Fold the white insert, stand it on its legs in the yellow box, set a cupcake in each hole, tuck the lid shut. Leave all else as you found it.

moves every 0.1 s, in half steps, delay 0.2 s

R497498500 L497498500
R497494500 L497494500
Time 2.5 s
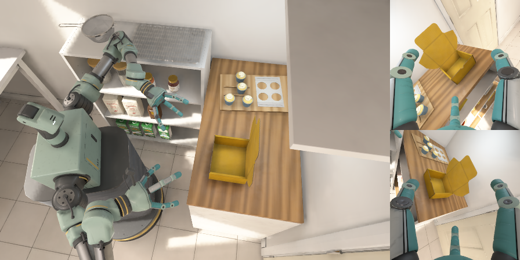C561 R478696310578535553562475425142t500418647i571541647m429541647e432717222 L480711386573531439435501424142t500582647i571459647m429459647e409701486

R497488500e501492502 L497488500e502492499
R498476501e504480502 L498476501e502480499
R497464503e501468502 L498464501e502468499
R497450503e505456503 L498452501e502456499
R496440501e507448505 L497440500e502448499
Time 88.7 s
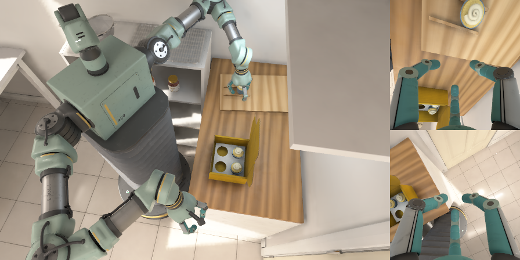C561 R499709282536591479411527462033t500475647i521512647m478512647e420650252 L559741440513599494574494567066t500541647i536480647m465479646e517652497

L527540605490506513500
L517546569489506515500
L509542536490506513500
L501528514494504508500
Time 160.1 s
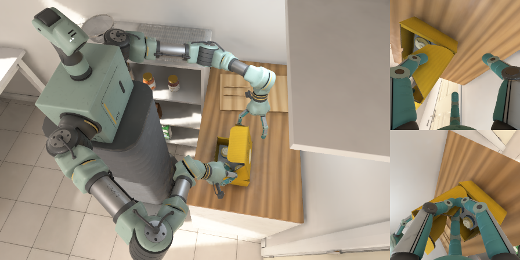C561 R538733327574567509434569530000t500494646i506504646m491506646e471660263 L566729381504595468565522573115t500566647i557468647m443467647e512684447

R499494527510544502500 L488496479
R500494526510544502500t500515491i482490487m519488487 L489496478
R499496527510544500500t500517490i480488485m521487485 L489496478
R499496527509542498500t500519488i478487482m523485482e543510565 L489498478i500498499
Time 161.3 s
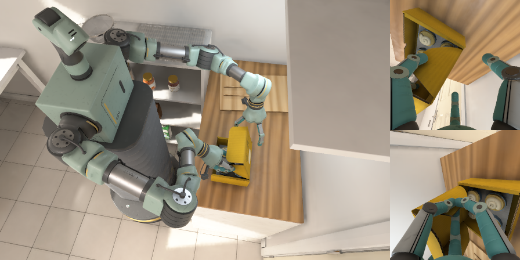C561 R537734335575563477466565568000t500495646i506503646m491506646e486669285 L561731373504595468566522572116t500566647i558468646m443467647e512686443

hold
R496498501499500498500
R494500502499500496500 L494500502i499497500
R491504502498498491500 L490504503
R487512503496498485500 L485510507500498500500
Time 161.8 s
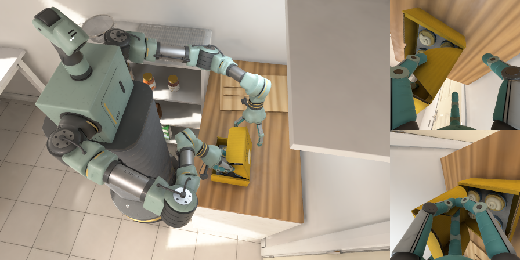C561 R536735335575562477467566568000t500495646i506503646m491506646e486670285 L561731373504595468565522572116t500566647i558467646m443467647e512686443

R481518502495496481500 L482516510
R478522502494496477500 L479520512
R477526501493494475500 L479522512
R479528499491492474500 L480522511i499499501
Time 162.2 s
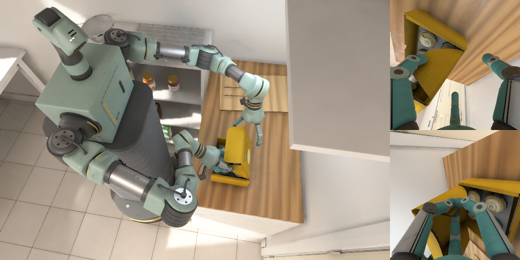C561 R535736336579557476470569566000t500495646i505503646m491506646e486673286 L560732374504595468565522573116t500566647i557466646m443467647e511687445

R479528499490492472500 L482524510
R480530498488490473500 L484524508
R482530497488490473500 L484526508
R482530497487490472500 L485524510i499500500
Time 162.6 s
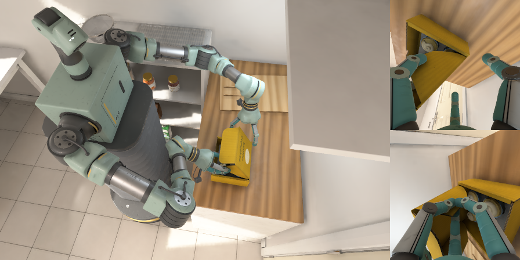C561 R532740336587544477478575562000t500495646i505503646m491506646e484683286 L557736375504595468565522573116t500566647i558466647m443467647e510690448

R483530496487490472500 L486524509
R486528496488492476500e481550505 L488522507
R489522496490494482500e481542502 L491516505i498500499
L493510504
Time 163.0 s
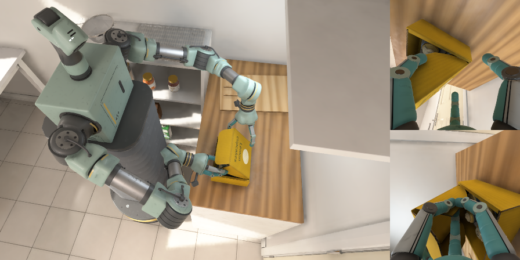C561 R530744335593530480486581556000t500495646i505503646m491506646e481692287 L555741377504595468565522573116t500566647i558466647m443467647e508693450

R494506499495498494500
Li499500500
hold
R498500501500500500500
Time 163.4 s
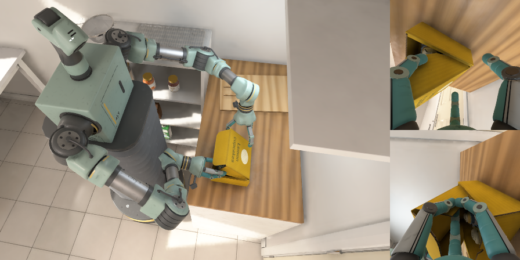C561 R529747335596521481492584553000t500495646i505503646m491506646e478697287 L554743377504595468565522573115t500566647i557467646m443467647e507695451

hold
hold
L498492510t500496500i495502501m503502500
L498482520502500499500t500495500i494503501m504502500
L490458526509498498500i495503500m504502500
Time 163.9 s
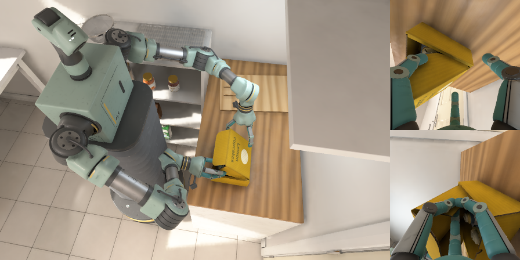C561 R529747335596521481492585552000t500494646i505503646m491506646e478698287 L554743378504595468565522573115t500566647i557467646m443467647e507695451

L476434525519500498500t500493500i493504500m507504500
L458416511526500497500t500491500i491505500m510506500
L441408494532500497500t500492500i496502500
L427414464532500497500t500494500i496502500m504502500
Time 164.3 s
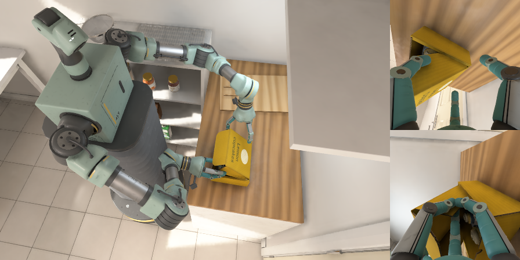C561 R529747335596521481492585553000t500495646i505503646m491506646e478698287 L553739381504596471565519574103t500560647i551471647m448470647e508692454

L418428438530500499500t500504500i497502500m503502500
L425450412524500498500t500497500i487508499m511507499
L437470394520500499500t500499500i499501500m501500500
L452486384514500499500t500496500m498499500
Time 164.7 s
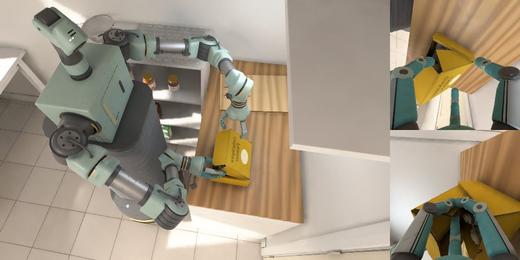C561 R529747335596521481492585553000t500495646i505503646m491506646e478698287 L543726378506599487565506576088t500553647i545474647m456475647e513678449

L465498384512500498500i505497500e500488368
L474504399
R498498501 L480510418504500499500
L484512443
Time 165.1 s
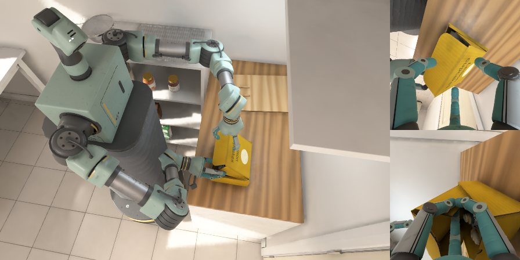C561 R529747335596521481492585553000t500495646i505503646m491506646e478698287 L535723361507600497565498576083t500551647i543476647m458476647e516671431

L487514459
L491510476
L495506488
L499506496
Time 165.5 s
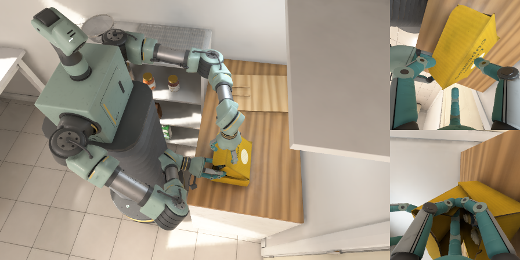C561 R529747335596521481492585553000t500495646i505503646m491506646e478698287 L533725349507600499565496576084t500550647i543475647m457475647e514672419

L503512500
L504520502
L504524502
L504526502
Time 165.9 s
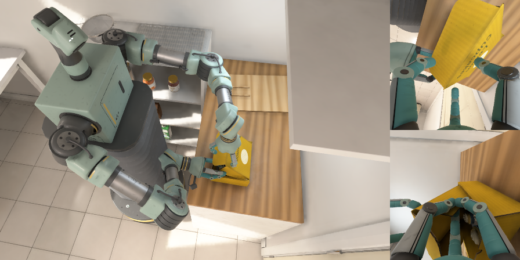C561 R529747335596521481492585553000t500495646i505503646m491506646e478698287 L532726348507600499565496576084t500550647i543475647m457475647e514673417

L504524502
L506520501
L504516502
Ri479487483 L501512502
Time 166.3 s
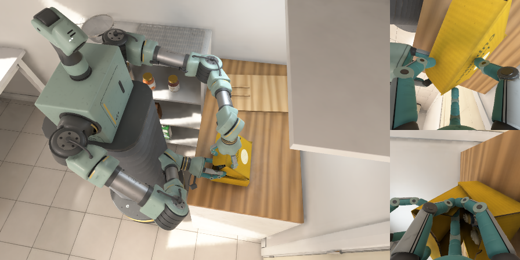C561 R529747335596521481492585553000t500495646i505503646m491506646e478698287 L533731348507600499565497576084t500550647i543475647m457475647e513676417

Lm501499500
Rt500518488
Li499500500
hold
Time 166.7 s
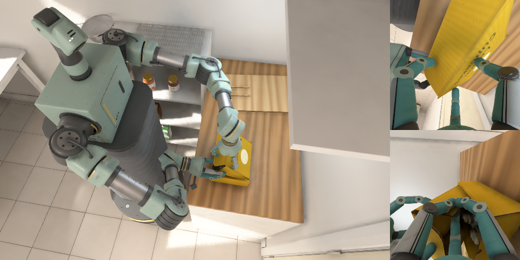C561 R529747335596521481492585553000t500495646i506503646m491506646e478698287 L534733347507600498565497576085t500550647i544475646m455476646e513678417

Lm502498500
Rt500514492i483490488m518489488 Lt500500499
Rt500505498i494496497m506496497
Rt500499500i501500500m499500500 Lm503498501
Rt500498500i502501500m498501500
Rt500497499i502501499m498501499
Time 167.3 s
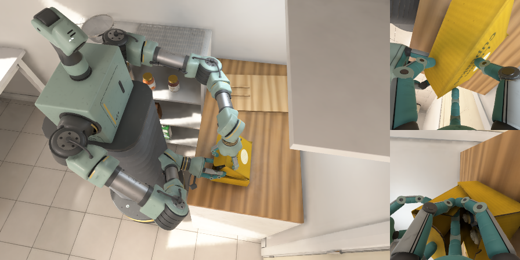C561 R529747335596521481492585553000t500494647i506504646m491507647e478698287 L534733347507600498565496576085t500550646i544475646m455476646e513678417

Rt500496499i503502499m497501499 Lm503498500
Rt500493500i504502500m495502500 Lm503498500
Rt500492501i504502501m497501501
Rt500491501i506503501m497501501
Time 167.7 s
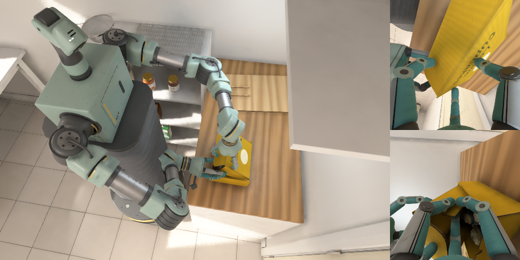C561 R529747335596521481492585553008t500490646i509505646m488508646e478698287 L534733347507600498565497576084t500550646i544475646m457475647e513678417

R497498500493498501500t500491500i509506500m495502500 Lt500500501
R496500498487498503500t500495500i508505500m496502500e500498497
R496500495483496504500i504503500
R495498494480496504500e496500493
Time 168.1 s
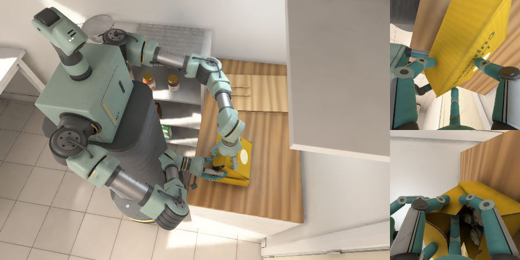C561 R529747335596521481492585551024t500479647i517509646m483510646e478698287 L534733347507600498565497576084t500550646i543475646m457475647e513678417

R496498495484496503500
R496496498487498503500
R487496503493498501500
R474496506496496501500
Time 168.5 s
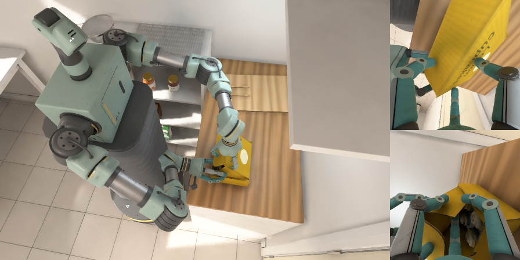C561 R529748334596521481489590543028t500478647i519511646m481511647e478698286 L534733347507600498565497576084t500550647i543475646m457475647e513678417

R455496508498494501500e479522487 Lm502499500
R442496511500492500500e468532480
R442496511
R449496508499494498500t500496500i503502500m496502500
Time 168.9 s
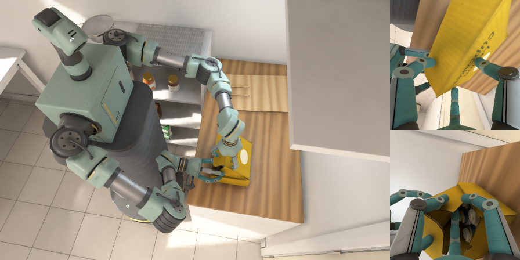C561 R525747334596521483487591540028t500478647i519511646m481511647e476699285 L534733347507600498565497576084t500550647i543475646m457475647e513678417

R465496495499492498500t500492500i507504500m493504500e479506478
R475496476500490500500e480486460 Lm501499500
R478494448500482500500e474458431
R481492423501478502500e466432409
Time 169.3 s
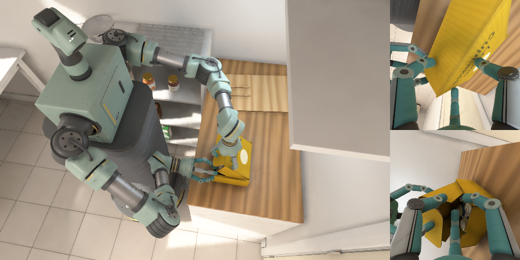C561 R518747335597521486486591540035t500474647i522513646m478513647e471704282 L534733347507600498565497576084t500550647i543475646m457475647e513678417

R496492413506476511500e467404400 Lm501500499
R518492418512480524500e469388406
R540492436516486536500e482382427
R556492454517492543500e491384445
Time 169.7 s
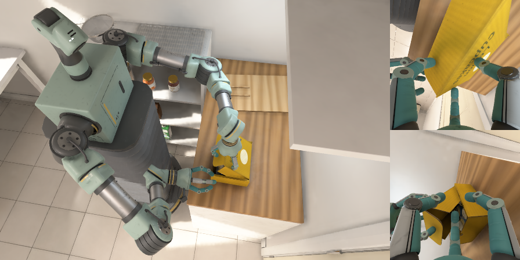C561 R516747324597524497479590539044t500470647i526515646m474515647e466696269 L534733347507600498565497576084t500550647i543475646m457475646e513678417

R561492468518494547500e499390464
R565492472518498547500e502398475 Lm500500501
R566496477518500547500e506410485 Lm500500501
R568498478518500547500e510422497 Li500501500
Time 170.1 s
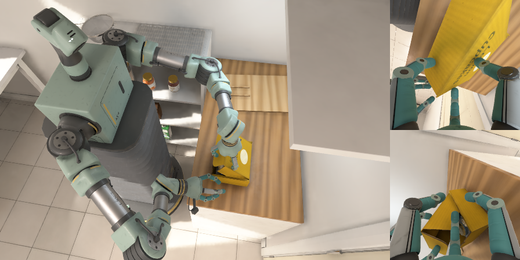C561 R524747316590544505459579545044t500470647i526515646m474515647e464679259 L534733347507600499565497576084t500550647i543475646m457475646e513678417

R567504481518500550500e520428509
R565508485518502550500e535430523
R565512491518502550500e549436540
R563516495517504549500e562434560 Le499500496
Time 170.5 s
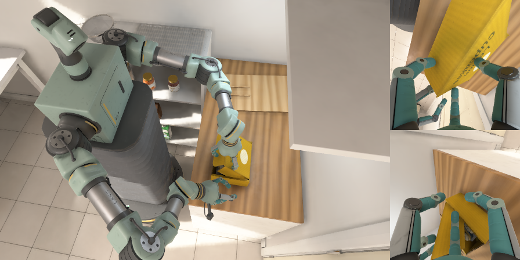C561 R535748311575565509440562552044t500470647i526515646m474515647e465666258 L534733347507600499565497576084t500550647i544475646m457475647e513678417

R560514500514504545500e571434577
R551518502510504541500e578444592
R547516500508506535500e570456592
R541512500507506528500e557468582
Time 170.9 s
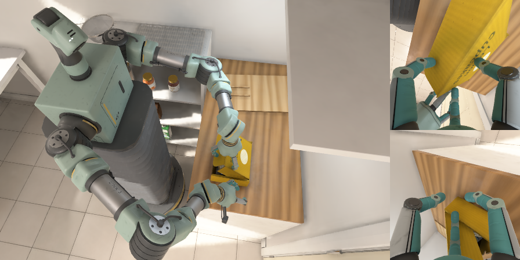C561 R544752310556581514428540557044t500470647i526515646m474515647e473656265 L534733347507600498565497576084t500550647i544475646m457475647e513678417

R535510502506504523500e546488568
R531508503505504519500 Li499500500
R529508504504504517500
R525512508505502519500e510552512
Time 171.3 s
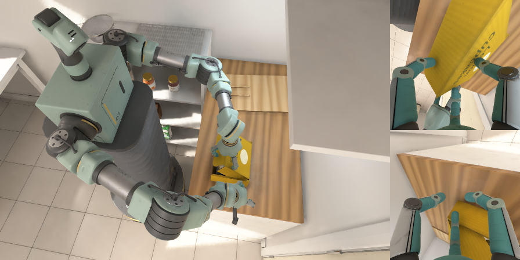C561 R550755310543589516424526560044t500470647i526515646m474515647e481651276 L534733347507600498565497576084t500550647i544475646m456475647e513678417

R532520510506502526500e511586517
R541524513508504535500e515612534
R542524525509504536500e524616558
R534520542510504531500e530606574
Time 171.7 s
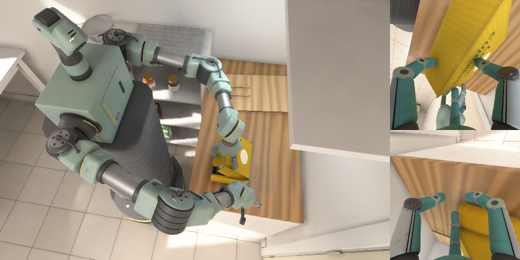C561 R556757310534593517423517562044t500470647i526515646m474515647e484656280 L534733347507600499565497576084t500550647i543475646m456475647e513678417

R520514556508502522500
R508506563
R493500552
R484496537 Li500500501
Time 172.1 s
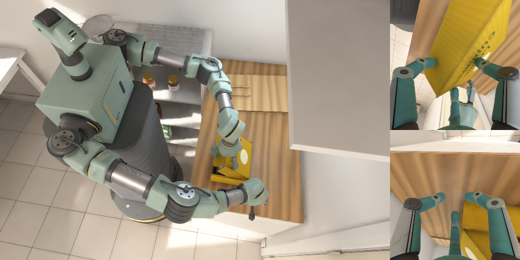C561 R562761316519596521423501564044t500470647i526515646m474515647e488671288 L534733347507600498565497576084t500550647i543475646m457475647e513678417

R482496520
hold
Li499501500m501500499
Rm500501500
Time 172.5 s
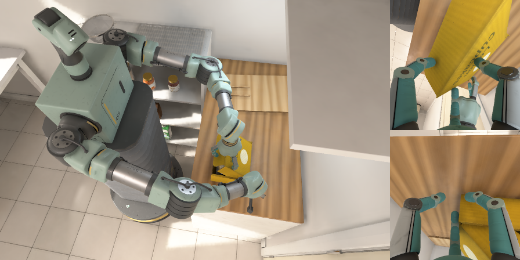C561 R560761322517596521423500564044t500470647i526515646m474514647e489672291 L534733347507600499565497576085t500550647i544474647m456475647e513678417

hold
Rm500502500
hold
L498506501500500497500i499501499
Rm500503500 L500516503499500493500m500500501
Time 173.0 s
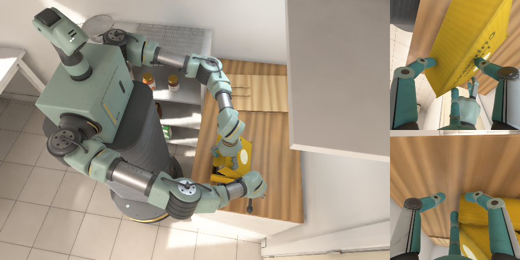C561 R560761322517596521423500564044t500470647i526515646m474514647e489671291 L534733347507600499565497576084t500550647i543475647m457475646e513678417

L498528501498500488500
L497538503497500484500i499500500
L493544504496500480500
L489546506495500478500m502499500
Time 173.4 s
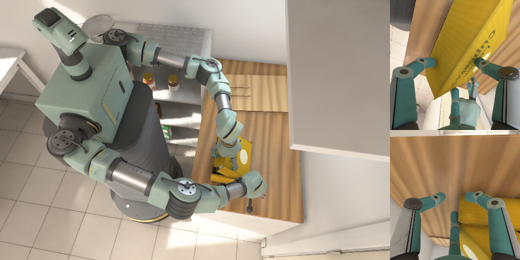C561 R560761322517596521423500564044t500470647i526515646m474514646e489671291 L535736347511599498565495576085t500550647i544475646m456475647e513679417

Rm500503500 L484546508494500474500e488552520
L478544508494500471500m503499500e485556520
Rm501504500 L475538507496500473500e487548516
L475532507497500477500i497501500
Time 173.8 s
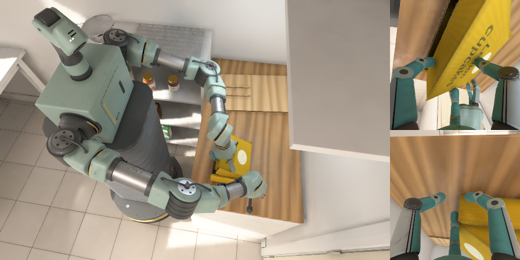C561 R560761322517596521423500564044t500470647i526515646m474514646e489671291 L533742347522597495564489576086t500550647i545474646m455475646e511685420

L479520507
Rm500503501 Lm504499500
L493504504
Rm499501501 Lt500499499i497502500
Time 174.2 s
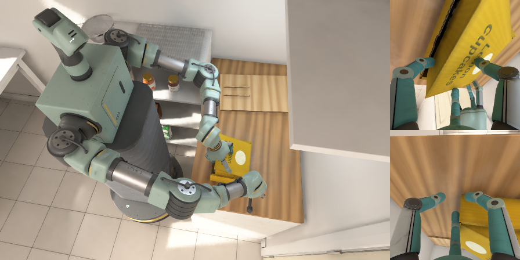C561 R560761322517596521423500564044t500470647i526515646m475516646e489672291 L531747348534594493562483577086t500550647i544474647m455475646e510691422

Lm505499500
hold
Rm500499500 Lt500502500i499500500m504498500
L493500504501502504500
Rm500499499 L491500505502502509500m504497500
Rm500499499 L487500506503502513500i499500500
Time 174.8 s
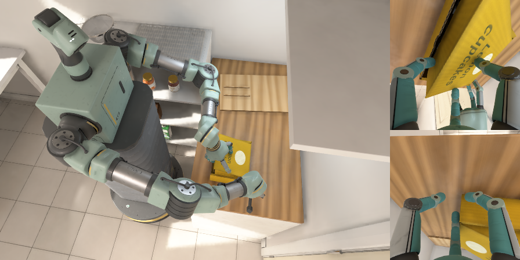C561 R560761322517596521423500564045t500470647i526515646m474516647e489671291 L530747348534594493562483577086t500551646i544475647m455475646e510692422

L485498507504502515500
L484498506504502517500i500501500
L484500506504502517500i501500500m504498501
L485502504505500519500
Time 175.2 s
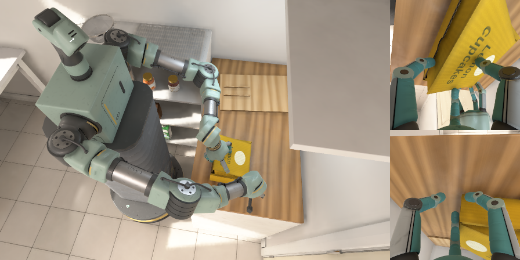C561 R560761322517596521423500564045t500470647i526515646m474515646e489671291 L529748349528596494564486576087t500552646i544474647m455474646e510691423

L485506504505500519500
L488508505504500517500m503499500
L488510505504500517500
L490510503503502516500
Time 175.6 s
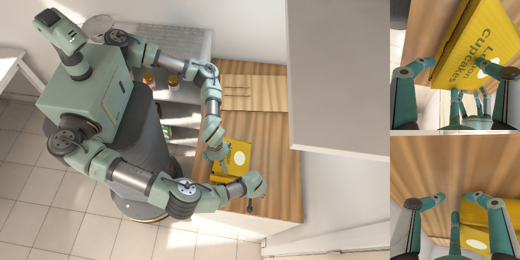C561 R560761322517596521423500564045t500470647i526515646m474515646e489671291 L527749349519598496565491576087t500552646i544474647m456473647e510690422

L491512505504500515500m502500500
L491512505503500513500
L491512505503500510500m501500499
L490512503503500510500
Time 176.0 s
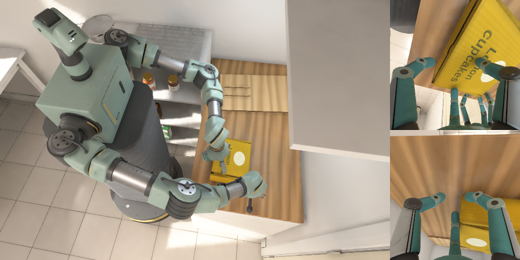C561 R560761322517596521423500564045t500470647i526515646m474515646e489671291 L525750350510599498566495575087t500552646i544474647m456473647e510691421

L490512503
L490514503502500506500m502500500
L490510503501502504500
Lm502501501
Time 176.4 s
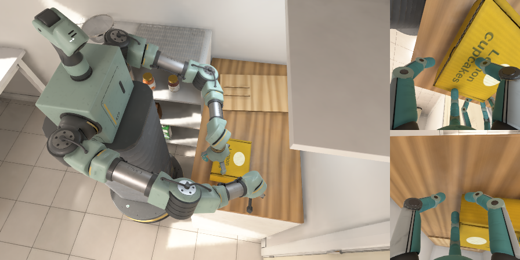C561 R560761322517596521423500564045t500470647i526515646m474515646e489671291 L524752350506600499566497575087t500552646i544474647m455473646e509692420

L497502503
L497500503501500502500
Lm501500500
hold
hold
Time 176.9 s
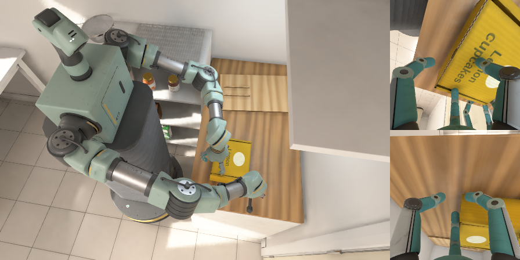C561 R560761322517596521423500564045t500470647i526515646m474515646e489671291 L523754350504600499566498575087t500552646i544474647m455474647e509693420

R502496496 L500492503
R508496488 L500480503
R507490468 L499462508500500497500
R500480446 L500444516498500494500m500500501
R477460431e481474451 L500432541494500489500m499500500
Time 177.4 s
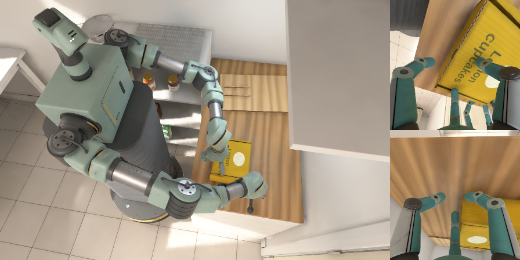C561 R561761321517596521423500564045t500470647i526515646m474515646e489672291 L523753350503600499566498575087t500552646i544474647m456474646e509692420

R448436427 L504426571490500482500
R420416437 L506422601487500475500
R400404450e430414387 L508420623482500468500e504474650
R393402464 L506420627482500468500e493480656
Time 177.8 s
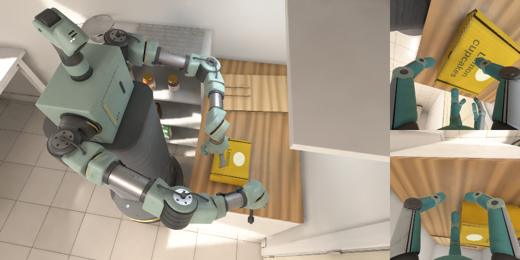C561 R558756310518596521423500564045t500470647i526515646m474515646e486668284 L524743356510599496566496575087t500552646i544474647m455474647e512686427

R395406473500500500500 L508424623482500468500
R411420480 L507438603486500473500
R433440485 L505454576491500479500
R457462491 L502470547494500487500
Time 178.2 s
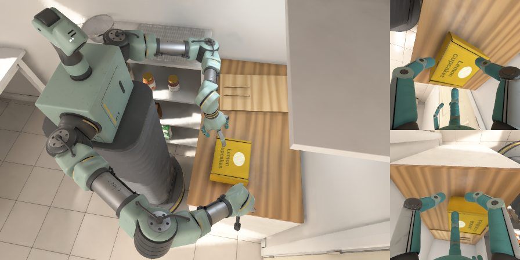C561 R542741304518596521423501564045t500470647i526515646m474515646e475654267 L526731375527595487565493576087t500552646i544474647m455474647e512682450

L500482526
R489490499
hold
hold
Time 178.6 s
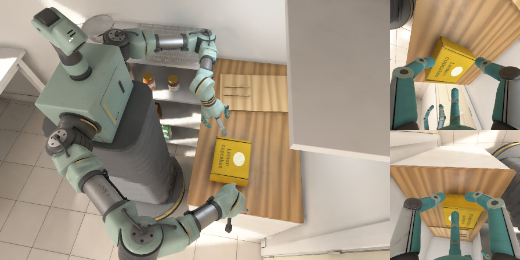C561 R535736302518596521423500564045t500470647i526515646m474515646e468648261 L527726383534593483564490576087t500552646i544474647m455474647e509680462

hold
hold
hold
hold
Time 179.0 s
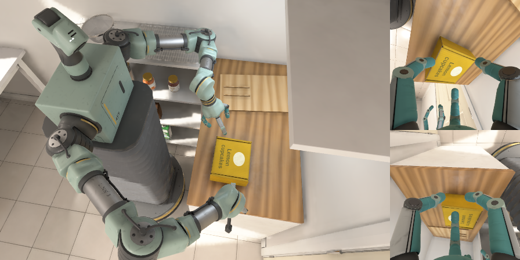C561 R535735302518596521423500564045t500470647i526515646m474515646e467648260 L527726383534593483564490576087t500552646i544474647m455474647e509680462

R498498501
hold
hold
hold
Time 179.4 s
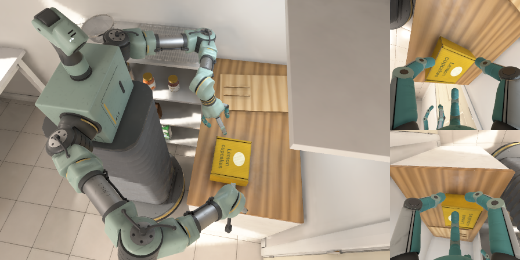C561 R535735302518596521423500564045t500470647i526515646m474515646e467648260 L527726383534593483564490576087t500552646i544474647m455474647e509680462

hold
hold
hold
L498498501
done
